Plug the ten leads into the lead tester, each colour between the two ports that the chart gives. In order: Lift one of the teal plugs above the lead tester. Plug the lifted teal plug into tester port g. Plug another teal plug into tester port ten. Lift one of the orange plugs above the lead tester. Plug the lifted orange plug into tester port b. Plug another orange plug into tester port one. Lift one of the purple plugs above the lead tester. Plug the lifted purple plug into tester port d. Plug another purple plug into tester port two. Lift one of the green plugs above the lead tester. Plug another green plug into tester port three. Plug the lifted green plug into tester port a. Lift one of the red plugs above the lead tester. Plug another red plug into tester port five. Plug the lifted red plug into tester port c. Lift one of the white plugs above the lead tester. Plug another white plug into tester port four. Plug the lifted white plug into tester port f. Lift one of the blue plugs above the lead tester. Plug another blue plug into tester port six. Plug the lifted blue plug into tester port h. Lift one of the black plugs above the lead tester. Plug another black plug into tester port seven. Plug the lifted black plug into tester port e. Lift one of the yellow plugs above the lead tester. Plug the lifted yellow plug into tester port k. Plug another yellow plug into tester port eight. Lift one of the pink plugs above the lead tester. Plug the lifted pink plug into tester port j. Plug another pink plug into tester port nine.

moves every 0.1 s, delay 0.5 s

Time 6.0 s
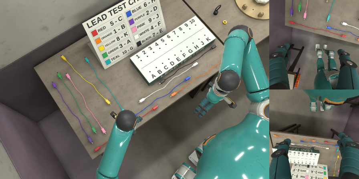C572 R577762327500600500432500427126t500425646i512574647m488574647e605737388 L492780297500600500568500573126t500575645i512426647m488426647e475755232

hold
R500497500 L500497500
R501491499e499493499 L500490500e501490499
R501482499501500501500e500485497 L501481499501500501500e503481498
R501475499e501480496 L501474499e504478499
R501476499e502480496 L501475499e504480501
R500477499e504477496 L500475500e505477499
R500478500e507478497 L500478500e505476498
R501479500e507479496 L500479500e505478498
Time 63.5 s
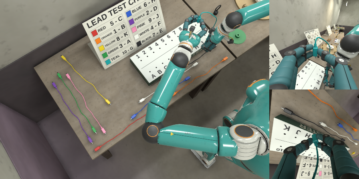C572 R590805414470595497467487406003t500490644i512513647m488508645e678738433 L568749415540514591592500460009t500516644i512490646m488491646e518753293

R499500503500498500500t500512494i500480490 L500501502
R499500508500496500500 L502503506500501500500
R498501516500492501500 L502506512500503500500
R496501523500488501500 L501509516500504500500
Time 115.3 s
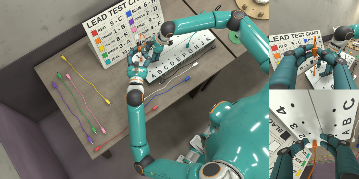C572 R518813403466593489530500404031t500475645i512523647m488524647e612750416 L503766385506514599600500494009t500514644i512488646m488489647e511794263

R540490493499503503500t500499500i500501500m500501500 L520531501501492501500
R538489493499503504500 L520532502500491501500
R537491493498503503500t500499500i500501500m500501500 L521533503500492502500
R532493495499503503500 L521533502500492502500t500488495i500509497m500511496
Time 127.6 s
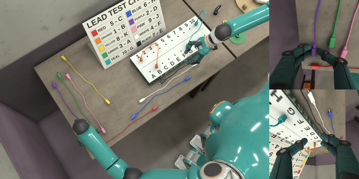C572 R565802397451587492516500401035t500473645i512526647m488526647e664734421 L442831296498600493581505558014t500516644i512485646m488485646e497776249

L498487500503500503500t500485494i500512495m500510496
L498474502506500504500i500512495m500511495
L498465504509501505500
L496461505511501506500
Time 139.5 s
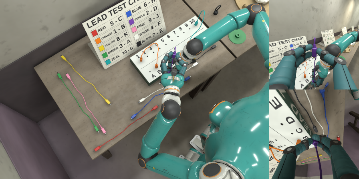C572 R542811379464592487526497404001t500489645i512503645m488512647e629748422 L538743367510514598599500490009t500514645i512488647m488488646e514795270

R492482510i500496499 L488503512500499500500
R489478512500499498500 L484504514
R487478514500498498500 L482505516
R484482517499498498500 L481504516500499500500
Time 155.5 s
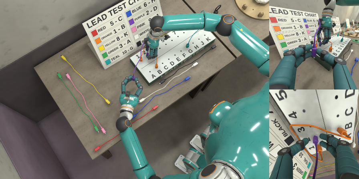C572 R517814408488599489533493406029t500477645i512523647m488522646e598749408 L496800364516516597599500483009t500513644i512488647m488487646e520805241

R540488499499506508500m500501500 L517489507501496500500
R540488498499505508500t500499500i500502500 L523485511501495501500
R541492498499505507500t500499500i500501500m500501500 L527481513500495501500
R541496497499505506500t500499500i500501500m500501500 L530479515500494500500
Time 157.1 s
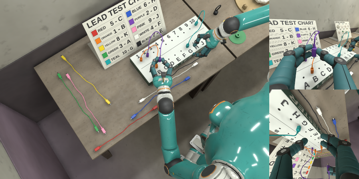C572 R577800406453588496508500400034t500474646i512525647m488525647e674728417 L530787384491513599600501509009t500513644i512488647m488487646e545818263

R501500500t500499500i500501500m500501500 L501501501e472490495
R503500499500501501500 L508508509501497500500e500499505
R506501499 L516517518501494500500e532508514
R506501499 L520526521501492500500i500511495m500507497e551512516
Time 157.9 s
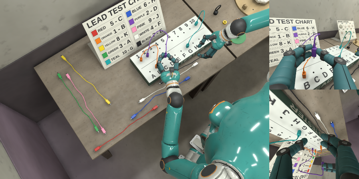C572 R582801405451587497506500400036t500473646i512526647m488526647e681723413 L536790390485513598599502515009t500513644i512488647m488487646e541815266

L503525503e514501498
R500501500 L501518500500499500500t500491496e503501497
L500511499e498501498
L500505500
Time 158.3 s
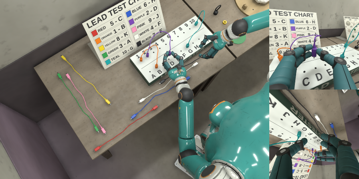C572 R584801405450587497506499400036t500473646i512526647m488526647e682722413 L543802399473512596596503527009t500513644i512488646m488487646e562820272

L500502500
hold
hold
L499501499
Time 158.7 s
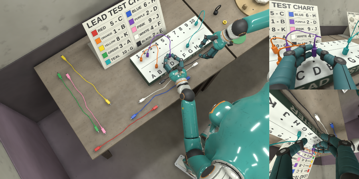C572 R584801405450587497506500400036t500473646i512526647m488526647e682722413 L544813401469511594595503531009t500514645i512488646m488488646e570820273

L499501497
L500502498
L500503499
L500502500
hold
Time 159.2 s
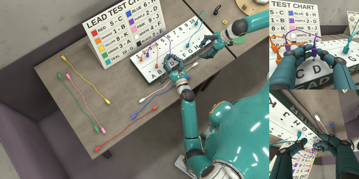C572 R584801405450587497506500400036t500473646i512526647m488526647e682722413 L544814401469511594595503531009t500514645i512488646m488488646e570820272

hold
L500502500
L500504500
L500504500
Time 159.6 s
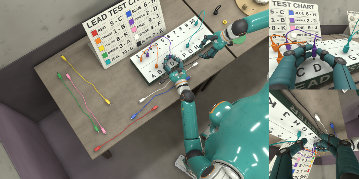C572 R584801405450587497506500400036t500473646i512526647m488526647e682722413 L544815400469511594595503531009t500514645i512488646m488488646e570820272

L500504500
L500505500
L500506500t500489495m500507497
L500506500t500488495i500511496m500508497
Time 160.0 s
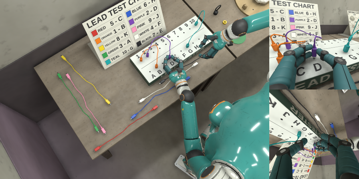C572 R584801405450587497506500400036t500473646i512526647m488526647e682722413 L544816400469511594595503531009t500514645i512488646m488488646e571820271

L500507500t500486494i500512495m500510496
L500507500
L500508500i500513495
L499509500
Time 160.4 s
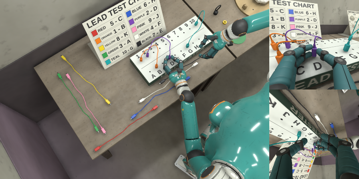C572 R584801405450587497506500400036t500473646i512526647m488526647e682722413 L544817400469510594595503531009t500514645i512488646m488488646e572820271

L499510500e495501499
Le495501499
hold
hold
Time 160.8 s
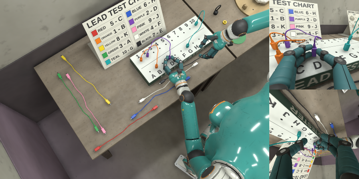C572 R584801405450587497506500400036t500473646i512526647m488526647e682722413 L544817400469510595595503531008t500513644i512488646m488488646e572820271

L500504500
L500502500
L500500500
L500498500
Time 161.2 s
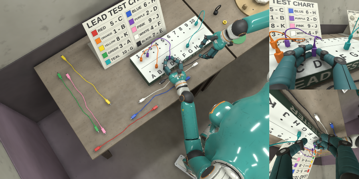C572 R584801405450587497506500400036t500473646i512526647m488526647e682722413 L544818400469509595595503531008t500513644i512488646m488488646e571821271

hold
L500498500t500489495i500510496m500508497
Lt500491497i500508497m500506498
Lt500491496i500509496m500507497
Lt500488494i500511495m500509496
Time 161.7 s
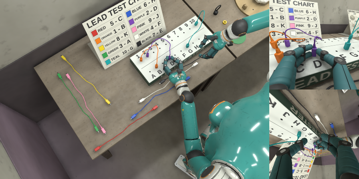C572 R584801405450587497506500400036t500473646i512526647m488526647e682722413 L544818400469510594595503531008t500513644i512488646m488488646e571821271

L500500500t500486494i500512495m500510496
L500501501t500490496i500509497m500508497
Lt500497499i500503499m500502499
L500501500t500501500i500499500m500499500
Lt500502500i500498500m500498500
Lt500503500i500497500m500497500
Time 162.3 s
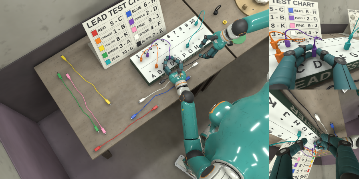C572 R584801405450587497506500400036t500473646i512526647m488526647e682722412 L544818400469511594595503531008t500513644i512489646m488488646e571821271

Lt500504500i500496500m500496500
Lt500508500i500492500m500493500
Lt500506500
hold
hold
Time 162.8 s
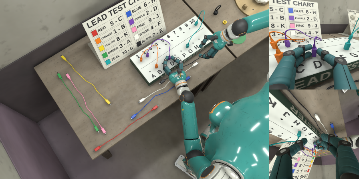C572 R584801405450587497506500400036t500473646i512526647m488526647e682722412 L544818400469510594595503531012t500515645i512487646m488486646e571821271

L500500499t500500501
L502499495
L504497489
L505493479499500500500
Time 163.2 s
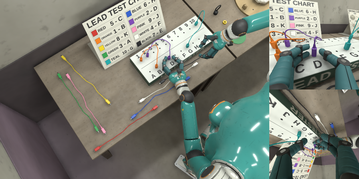C572 R584801405450587497506500400036t500473646i512526647m488526647e682722412 L544818400469511594595503531026t500522645i512479646m488479646e571821271

L505490469498500499500
L500487462497499498500e488505468
L495485459495499497500
L489483459493498496500
L483483460491498496500
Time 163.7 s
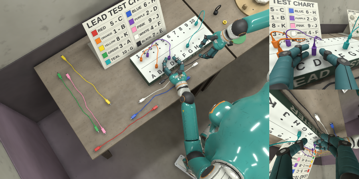C572 R584801405450587497506500400036t500473646i512526647m488526647e682722412 L545818398469511594595503531028t500523646i512478646m488478646e571821269

L475484463490498495500e470497484
L468488466488497495500e466495488
L463492469488497495500e465492492
L461494471488497494500e465490494
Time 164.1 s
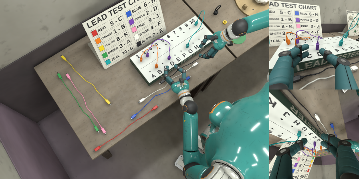C572 R584801405450587497506500400036t500473646i512526647m488526647e682722412 L546812382468516593595502532027t500523646i512478646m488478646e567823256

L460496471487497494500e465489494
L460496471487497494500e466487494
L460497471487497494500e467485494
L460497471488497494500e468484494
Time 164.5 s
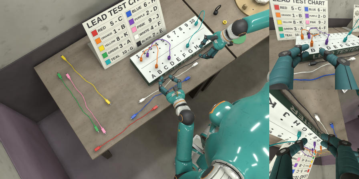C572 R584801405450587497506499400036t500473646i512526647m488526647e682722413 L538807367467530590594500534027t500523646i512478646m488478646e555822248

L460497471488496494500e469483493
L461498471487496494500
L460498472487497494500
L459499474487497494500
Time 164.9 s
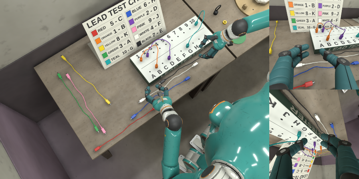C572 R584801405450587497506500400036t500473646i512526647m488526647e682722412 L519805352467551580592498539027t500523646i512478646m488478646e540817244

L460500476486497494500
L462503479486497494500
L464505482485496493500
L465506484484496493500e476475508
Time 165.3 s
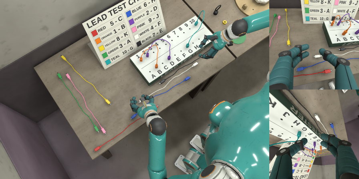C572 R584801405450587497506500400036t500473646i512526647m488526647e682722412 L502804339469567567590497544027t500523646i512478646m488478646e527810241

L465505486485496493500e472468504
L464505486485496493500e471462501
L464506485484496493500e472459502
L464505485485497493500e477462508
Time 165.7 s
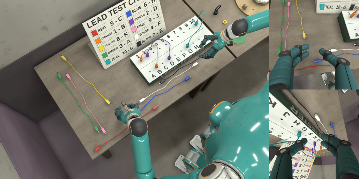C572 R584801405450587497506500400036t500473646i512526647m488526647e682722412 L485805328474582551588498548027t500523646i512478646m488478646e516802240

L465506485485497493500e481465513
L466506485485496493500e485469518
L468509486486496494500
L472514488488497495500
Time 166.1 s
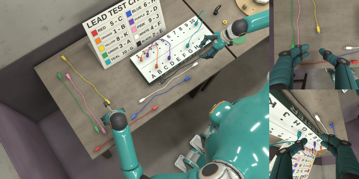C572 R584801405450587497506500400036t500473646i512526647m488526647e682722413 L470807320482594529585499553027t500523646i512478646m488478646e505788242

L481518492492498497500
L489519495495499498500
L495515497
L497510499
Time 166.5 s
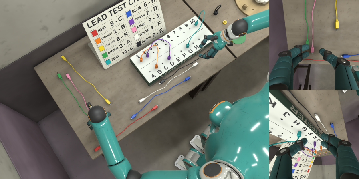C572 R584801405450587497506500400036t500473646i512526647m488526647e682722413 L455810313492599506582503558027t500523646i512478646m488478646e496773247

L499506499
hold
hold
L502504502500501500500t500499500
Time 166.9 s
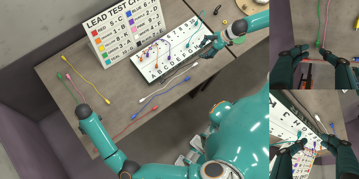C572 R584801405450587497506500400036t500473646i512526647m488526647e682722413 L447816309499600494580505560027t500523646i512478646m488478646e495769256

L504510503500502500500t500495498i500503499m500503499
L507518503500503500500t500496500i500503500m500503500
L507523502500503500500t500496499i500503500m500503500
L504520500t500492497i500506498m500506498
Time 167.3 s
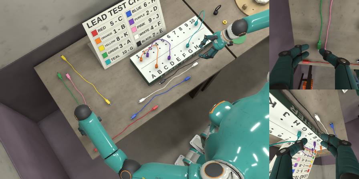C572 R584801405450587497506500400036t500473646i512526647m488526647e682722413 L446820308499600493580505560027t500523646i512478646m488478646e495770256

L501512500t500499500i500501500m500501500
L500509500t500495499i500504499m500504499
L500509500t500493498i500506499m500506499
L500509499t500497499i500503499m500503499
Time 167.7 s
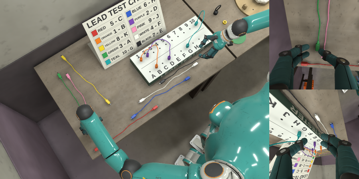C572 R584801405450587497506500400036t500473646i512526647m488526647e682722413 L448824309499600493582505557022t500519645i512480646m488480646e496772256

L500505500t500506502i500498501m500498501
Lt500503502i500498501m500499501
Lt500496499i500504499m500504499
Lt500490497i500509497m500509497
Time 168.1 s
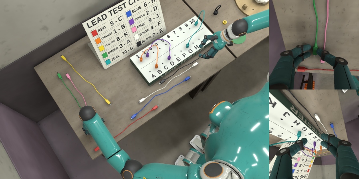C572 R584801405450587497506500400036t500473646i512526647m488526647e682722412 L449830310499600493583505556014t500515644i512483646m488483646e497775256

L500503500t500488495i500511496m500511496
hold
Li500510497
hold
